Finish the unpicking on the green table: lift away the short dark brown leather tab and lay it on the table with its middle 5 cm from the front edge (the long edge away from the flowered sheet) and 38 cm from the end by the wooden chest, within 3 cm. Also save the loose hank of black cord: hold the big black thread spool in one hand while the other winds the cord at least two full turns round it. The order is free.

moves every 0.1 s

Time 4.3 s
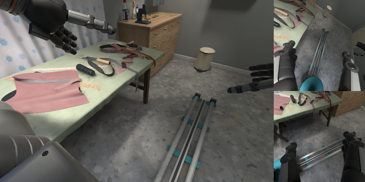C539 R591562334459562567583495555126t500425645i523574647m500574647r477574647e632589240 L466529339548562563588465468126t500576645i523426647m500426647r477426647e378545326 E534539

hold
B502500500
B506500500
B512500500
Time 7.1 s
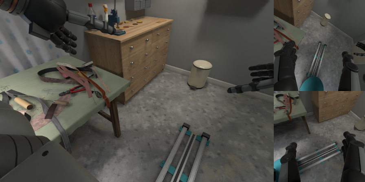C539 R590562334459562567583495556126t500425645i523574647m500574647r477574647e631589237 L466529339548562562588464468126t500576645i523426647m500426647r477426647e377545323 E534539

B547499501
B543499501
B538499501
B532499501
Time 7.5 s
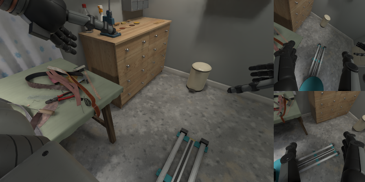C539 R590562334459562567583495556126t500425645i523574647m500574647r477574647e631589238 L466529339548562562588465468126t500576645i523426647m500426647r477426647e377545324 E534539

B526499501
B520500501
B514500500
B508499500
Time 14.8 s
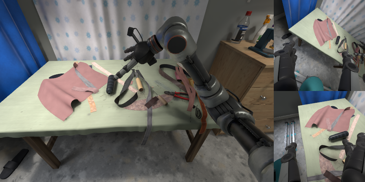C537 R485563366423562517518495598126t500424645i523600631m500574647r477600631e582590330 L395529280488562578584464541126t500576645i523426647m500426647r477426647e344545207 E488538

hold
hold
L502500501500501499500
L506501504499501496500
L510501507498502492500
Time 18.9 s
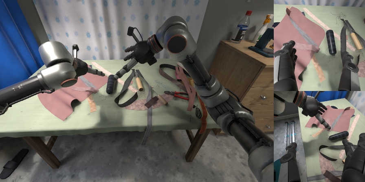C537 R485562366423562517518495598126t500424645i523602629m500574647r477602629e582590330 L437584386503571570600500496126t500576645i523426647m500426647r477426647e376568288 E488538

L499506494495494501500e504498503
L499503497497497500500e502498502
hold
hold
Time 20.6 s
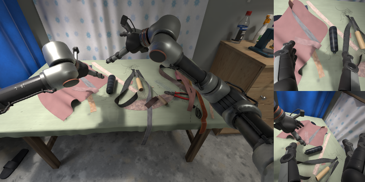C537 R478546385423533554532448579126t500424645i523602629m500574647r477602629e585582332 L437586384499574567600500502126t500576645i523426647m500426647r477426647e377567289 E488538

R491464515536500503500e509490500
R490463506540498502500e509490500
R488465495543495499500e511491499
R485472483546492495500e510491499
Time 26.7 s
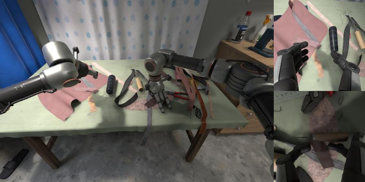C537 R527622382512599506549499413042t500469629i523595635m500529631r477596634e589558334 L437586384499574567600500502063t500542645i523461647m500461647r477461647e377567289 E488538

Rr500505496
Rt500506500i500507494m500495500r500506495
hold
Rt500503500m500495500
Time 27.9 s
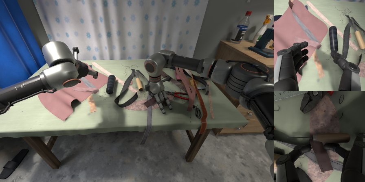C537 R527623382512599506549500413031t500470629i523600632m500519631r477603629e589559334 L437586384499574567600500502063t500542645i523461647m500461647r477461647e377567289 E488538

Rt500506499i500496503m500495498r500493506
Ri500494504r500492507
Rt500505499i500495504m500495498
Ri500493505r500492506
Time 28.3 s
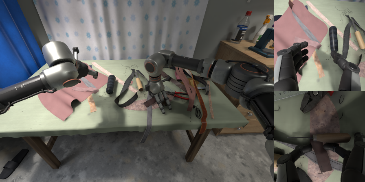C537 R527623382512599506549499413027t500473629i523595636m500518630r477600631e589559334 L437586384499574567600500502063t500542645i523461647m500461647r477461647e377567289 E488538

Rt500505499i500493504r500491507
Ri500496503m500494498
Ri500495503
R499501502i500495503
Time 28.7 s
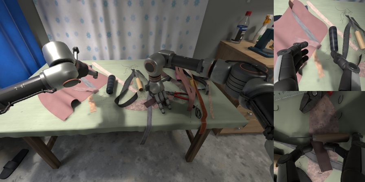C537 R527623382513599505549498413027t500474629i523591639m500518631r477598633e589559334 L437586384499574567600500502063t500542645i523461647m500461647r477461647e377567289 E488538

R499496502i500498501
R499491501t500505499i500496502
R499487500i500496502m500493497
R498484498i500496502
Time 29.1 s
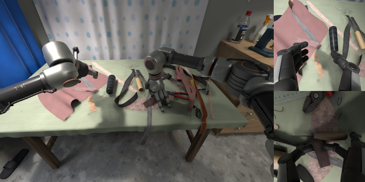C537 R526619382512599506549499413026t500475629i523586641m500519631r477590640e589557334 L437586384499574567600500502063t500542645i523461647m500461647r477461647e377567289 E488538

R496480496t500503499i500497502m500494497
R495477494i500501499r500504497
R494475493i500504498r500505496
R494477493i500505497r500506496
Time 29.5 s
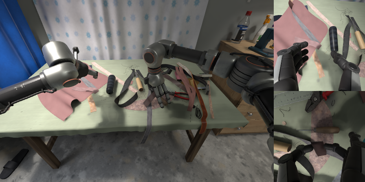C537 R524609380512599506549500413026t500475629i523586641m500519632r477589640e589552334 L437586384499574567600500502063t500542645i523461647m500461647r477461647e377567289 E488538

R496487496
Ri500503498
Rr500504497
hold
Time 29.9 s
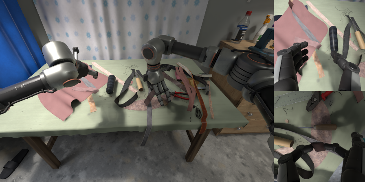C537 R523606379512599506549499413026t500475629i523590639m500519632r477594637e588551334 L437586384499574567600500502063t500542645i523461647m500461647r477461647e377567289 E488538

hold
hold
hold
hold
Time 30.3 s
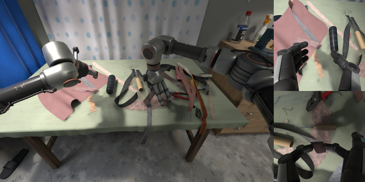C537 R523606379512599506549499413026t500475629i523590639m500519632r477596635e588551334 L437586384499574567600500502063t500542645i523461647m500461647r477461647e377567289 E488538

hold
hold
hold
R509498482500494500500 L512506506497500500500
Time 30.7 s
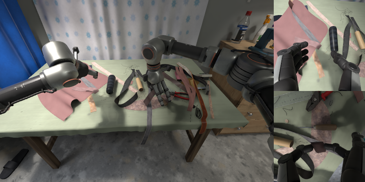C537 R523606379512599506549499413026t500475629i523590639m500519632r477596635e588551334 L437586384499574567600500502063t500542645i523461647m500461647r477461647e377567289 E488538

R517496465500488500500 L523511512495499500500
R522496460500486500500 L528512514495499501500
R521498461500487500500 L528512514494499500500
R520502467499489500500 L526513514494499500500
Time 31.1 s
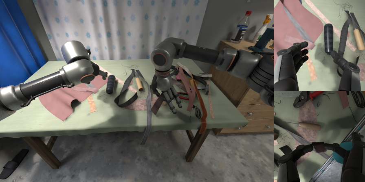C537 R531605363511599510565501424026t500475629i523590639m500519632r477596635e603550328 L448591390498580560600500503063t500542645i523461647m500461647r477461647e389567297 E488538

R520508476499491500500i500499501r500499500e525501487 L526513514495499500500e530497516
R519517489t500504499i500497502m500493497r500498501 L527513514495499500500e531495515
R517522500t500503499i500498501m500495497 L524511513495499500500
R513523506r500503498 L515507508497499500500
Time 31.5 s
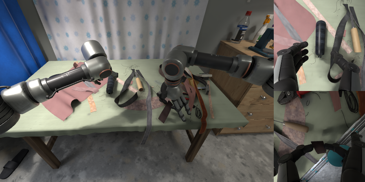C537 R540611357510599510571500429026t500475629i523588640m500519632r477590639e612553324 L459597396497585553600500504063t500542645i523461647m500461647r477461647e403566304 E488538

R510521509i500502499
R506519507
R505517505
R503511503
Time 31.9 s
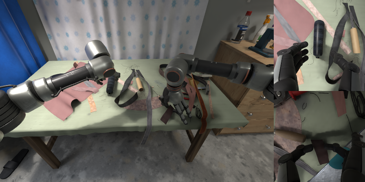C537 R543620360510599510570500429026t500475629i523590639m500519632r477595636e614557323 L460597396497585553600500505063t500542645i523461647m500461647r477461647e405566304 E488538

Ri500500499r500501499
Ri500501499m500497499
Ri500501499m500498500
R500500500t500504501i500513491m500497502r500509492
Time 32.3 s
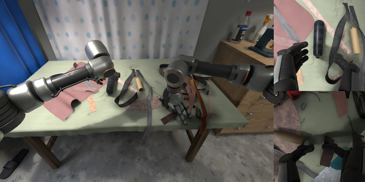C537 R543621360510599510570500429018t500478628i523591638m500513629r477593637e614557323 L460597396497585553600500505063t500542645i523461647m500461647r477461647e405566304 E488538

Rt500501501i500511492m500503502r500511491
Rt500495500i500509493m500512501
Rt500490501m500516500
Rm500512500r500502498
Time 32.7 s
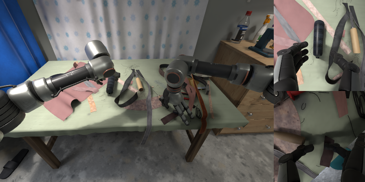C537 R543621360510599510570500429029t500475629i523602630m500522631r477602630e614557323 L460597396497585553600500505063t500542645i523461647m500461647r477461647e405566304 E488538

hold
Rr500501499
Rt500499500
hold
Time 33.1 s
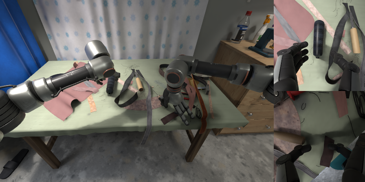C537 R543621360510599510570500429041t500470629i523603629m500528631r477601631e614557323 L460597396497585553600500505063t500542645i523461647m500461647r477461647e405566304 E488538

hold
R500490500
R501476500t500502500m500499500
R513473503t500508500m500493500 L500500500
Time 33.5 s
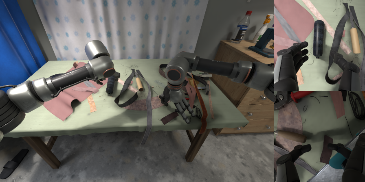C537 R543616360510599510570500429041t500470629i523603629m500528631r477601630e614555322 L460598396497585553600500505063t500542645i523461647m500461647r477461647e405566304 E488538

R530478508t500513500m500488500
R539485511498503500500m500488500r500501499
R541491512495509501500t500500498m500496498
R539496512493513503500t500495500m500499500
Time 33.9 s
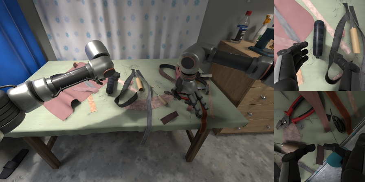C537 R559608365510599506566498425019t500481629i523603629m500517630r477601631e623553316 L460598396497585553600500505063t500542645i523461647m500461647r477461647e405566304 E488538

R537500511492515503500t500500499m500498500r500502498e513501489
R535504510493514502500t500503500e510501491
R533506509494512502500t500506499e508501492
R530507509497507501500t500505498i500499501m500494497r500501499
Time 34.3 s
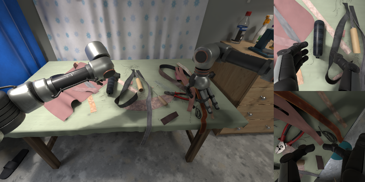C537 R575609369505600493549491413018t500480629i523603629m500515630r477600631e628554312 L460598396497585553600500505063t500542645i523461647m500461647r477461647e405566304 E488538

R527507508499503500500t500500501i500499500m500500501r500502498
R518506505t500501500m500498500
R507503502t500506497i500498501m500491496r500500499
Rt500502500i500504496m500501500r500504496
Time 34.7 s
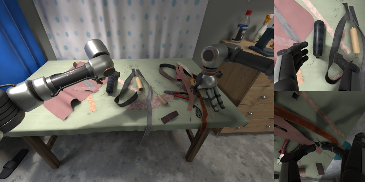C537 R583611371504600492547491412010t500483628i523598633m500511629r477599632e630554310 L460597396497585553600500505063t500542645i523461647m500461647r477461647e405565304 E488538

Ri500504496r500503498
Ri500504497m500506503r500502498
R499506500i500504496r500504497 L500508503498500500500
R497514501 L500519508495500500500
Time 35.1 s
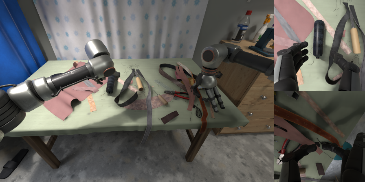C537 R582612371505600492547491412013t500484629i523600632m500514631r477601631e630554310 L460598397497585552600500505063t500542645i523461647m500461647r477461647e406566305 E488538

R497517501i500503497 L500524510494499500500
R498516501 L500523509496499500500
R499512500 L500521507498500500500
R500511500 L500519506499500499500
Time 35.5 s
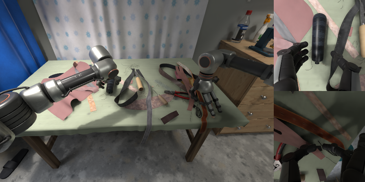C537 R581619371505600492547491412013t500484629i523602629m500515631r477601630e629557310 L460608401497589546600500506063t500542645i523461647m500461647r477461647e411569306 E488538

R500511500 L499518505499500500500
R500511500 L500517504e503505499
R500508500 L500512502
hold
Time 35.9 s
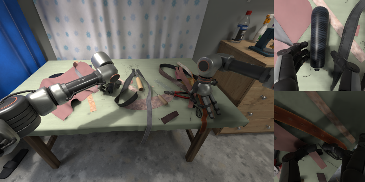C537 R581622372504600492547491412013t500485628i523602629m500515631r477601630e629558311 L460615402497589545600500506063t500542645i523461647m500461647r477461647e413572306 E488538

Rt500499501
R501503500t500500501m500499500 Lt500499500i500501500m500501500r500501500
Rt500504501m500495500 Lt500495500i500505500m500505500r500505500
hold
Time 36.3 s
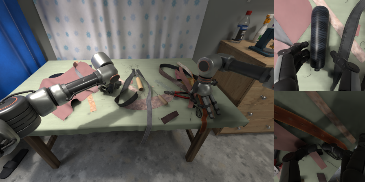C537 R582622372504600493547491412008t500487628i523602629m500512631r477601630e630558310 L460615402497589545600500506059t500540645i523463647m500463647r477463647e413572306 E488538

Rt500504501m500495500 Lt500495500i500505500m500505500r500505500
Rt500503501m500495500 Lt500495500i500505500m500505500r500505500
Rt500503501m500495500 Lt500495500i500505500m500505500r500505500
Rt500503501m500495500 Lt500495500i500505500m500505500r500505500
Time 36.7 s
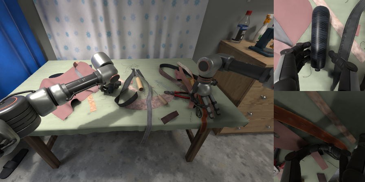C537 R582622372504600492547491412000t500491628i523602629m500507631r477601630e629558311 L460615402497589545600500506049t500535645i523469647m500468647r477469647e413572306 E488538

Rt500503501m500495500 Lt500495500i500505500m500505500r500505500
Rt500503501m500494500 Lt500495500i500505500m500505500r500505500
Rt500504500 Lt500495500i500505500m500505500r500505500
Rt500500499m500497498 Lt500500499i500501500m500506500r500505500
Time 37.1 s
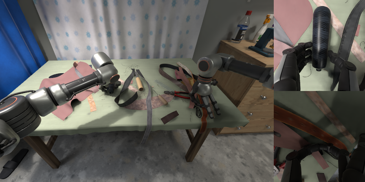C537 R582622372504600492547491412000t500492629i523602629m500505632r477601630e629558311 L460615402497589545600500506044t500532645i523473647m500470647r477474647e413572306 E488538

Rt500508495i500497503m500486490r500499500 Lm500501500r500505500
Rt500514490i500494505m500477481r500497503 Lt500496499i500502499m500502499r500501499
Rt500518487i500494505m500472475r500494505 Lt500483496i500508498m500508498r500506498
Rt500517487i500494505r500494505 Lt500472491i500514496m500514496r500512496
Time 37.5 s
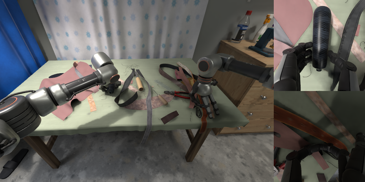C537 R582622372504600492547491412000t500493628i523597634m500505631r477596635e629558311 L460615402497589545600500506042t500531645i523474646m500471647r477476646e413572306 E488538

Ri500494505r500494505 Lt500467487i500517495m500518495r500516495
Ri500493505m500472476r500495504
Rt500516488i500493505r500496503
Ri500495504 Lm500517495
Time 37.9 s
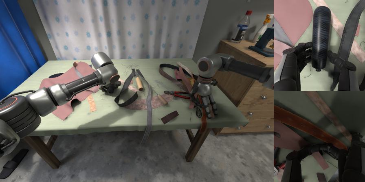C537 R582623372504600492547491412000t500493628i523591639m500504631r477591639e629558311 L460615402497589545600500506039t500529644i523474646m500472647r477475646e413572306 E488538

Ri500495503
Ri500498501
hold
R500500501r500499501 L500496500
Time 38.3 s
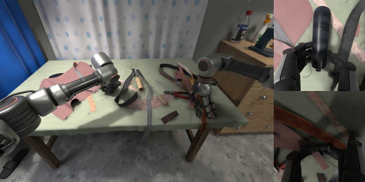C537 R582622372505600491547490412000t500493628i523589640m500504631r477590640e629558311 L460615402497589545600500506039t500529644i523474646m500473647r477475646e413572306 E488538

R500496500 L500490500
R500492500 L501486499
R500490499 L501483497
R499487498 L500483497
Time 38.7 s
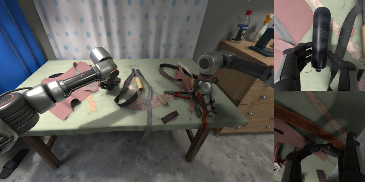C537 R581619371505600492547491412000t500493628i523584643m500504631r477589640e629557310 L460609401497589545600500506039t500529644i523474646m500472647r477476646e413570306 E488538

R498485498 L500482497
R498484497 L500481496
R498484496 L500481496e495488499
R498488498 L500487497
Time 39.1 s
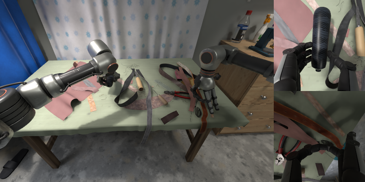C537 R581612370505600492547491412000t500493628i523584643m500504631r477589640e630555310 L460601400497589545600500506039t500529644i523474646m500472647r477476646e411565306 E488538

R499495499 L500494499
hold
hold
R498493498504494497500 L489496489501507500500
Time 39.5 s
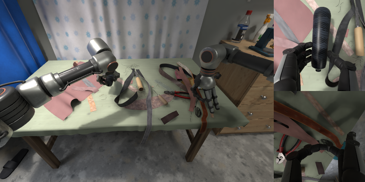C537 R580611370505600493548491413000t500493628i523584643m500504631r477589640e630555310 L460600399498589545600501504039t500529644i523474646m500472647r477476646e411564306 E488538

R497485496507489495500 L478492478501515499500
R494476493509488494500 L472490474501518499500
R493469491509487493500 L473490475501518500500
R493462490508487493500 L475491476501518500500
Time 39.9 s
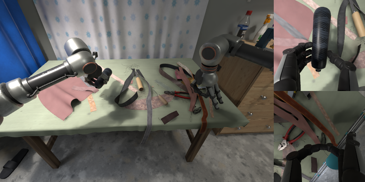C537 R578599367515599508564497423000t500493628i523584643m500504631r477589640e632551308 L449596388510588546598500478039t500529644i523474646m500472647r477476646e392566299 E488538

R492456488508488494500e501481496 L475491476501518499500e462498478
R491454487508488494500e500480496 L474491475500518499500e464496476
R490454488508488494500e498482498 L473491475500517500500e468497476
R488457489508488494500e496482500 L475493476501517500500
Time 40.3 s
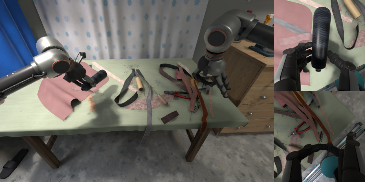C537 R574579362520595525577500436000t500493628i523584643m500504631r477589640e632543306 L438592378522588542588500453039t500529644i523474646m500472647r477475646e377565288 E488538

R485460489508488494500 L478494477501518500500
R481464490508487494500 L481497478500518500500
R476469492508487495500e490478503 L485501480500518499500
R470475494507487497500e489476503 L489505482500518499500
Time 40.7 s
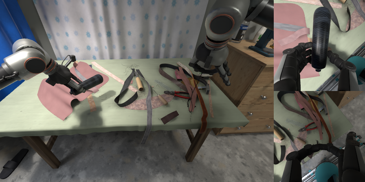C537 R564563358521589541588501453000t500493628i523584643m500504631r477589640e628534307 L430592368534587535572501430039t500529644i523474646m500472647r477475646e367566279 E488538

R465481495507486499500 L492507483500517500500
R459486497508486499500 L493508484499517500500
R455491498508486499500 L494508484499517500500
R452494498507486499500 L493508484500517500500
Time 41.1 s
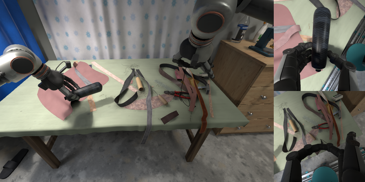C537 R545557357513583555596503473000t500493628i523584643m500504631r477589640e620527312 L428596360541588525551500414039t500529644i523474646m500472647r477475646e363567274 E488538

R450496498508486499500e472488516 L493509484500518500500
R449496499508486499500e470487515 L493508484500518500500
R449497500508486499500e468489515 L494508484500517500500
R449499500508486499500e468491514 L494508484500517500500
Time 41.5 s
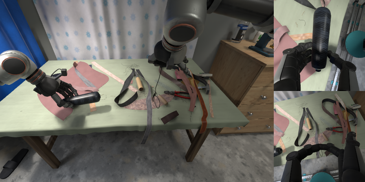C537 R522556357501575566600503495000t500493628i523584643m500504631r477589640e606521319 L425600353547588513526501403039t500529644i523474646m500472647r477475646e361569271 E488538

R450500500508486500500e469494513 L494508485499516500500
R452503501508486500500e471497512 L496505491499510500500
R454507502508486499500e472499511
R457512504506487499500
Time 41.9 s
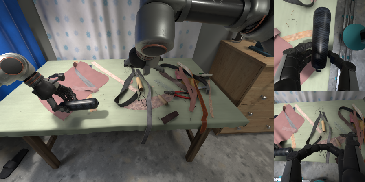C537 R500558357488567573599500516000t500493628i523584643m500504631r477589640e592519324 L424602349548588506513500401039t500529644i523474646m500472647r477475646e360570270 E488538

R460517505504489500500
R463522506503491500500
R466527507502493500500
R469531505501494501500 L500499500500500499500
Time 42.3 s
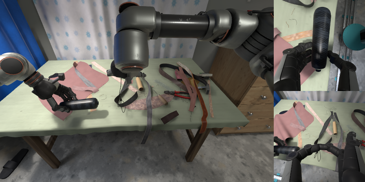C537 R485566359480564574596499527000t500493628i523584643m500504631r477589640e579523330 L424601349547588507513500401039t500529644i523474646m500472647r477475646e360570270 E488538

R473533502500494501500
R478535498500494500500
R482535492500494500500
R487534485500495501500
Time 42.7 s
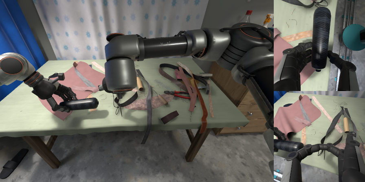C537 R474584357472564571593499537000t500493628i523584643m500504631r477589640e571532333 L424601349548587506513500401039t500529644i523474646m500472647r477475646e360570270 E488538

R491534479500497501500e485512504
R494534473e483511504
R497533469
R499533466 L500500500
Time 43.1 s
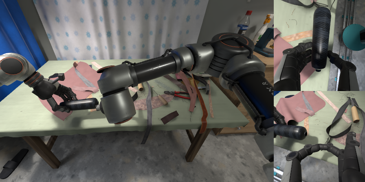C537 R472599345470564571592500539000t500493628i523584643m500504631r477589640e564538335 L424602349548587506513500401039t500529644i523474646m500472647r477475646e360570270 E488538

R500532465
R500528469
R500523474
R500517480
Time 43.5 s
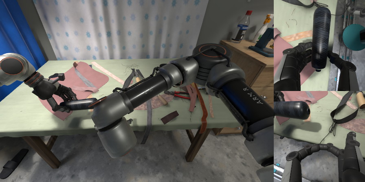C537 R472611332470564571592500539000t500493628i523584643m500504631r477589640e554545336 L424602349548587506513500401039t500529644i523474646m500472647r477475646e360570270 E488538

R500512487
R501507493
hold
hold
hold
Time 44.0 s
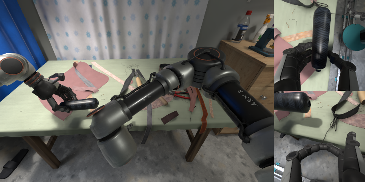C537 R472613329470564571592500539000t500493628i523584643m500504631r477589640e551548336 L424602349548587506513500401039t500529644i523474646m500472647r477475646e360570270 E488538

L517503498500501500500
L535507496500502500500
R500500500 L541508496500502500500
L538508496500502500500
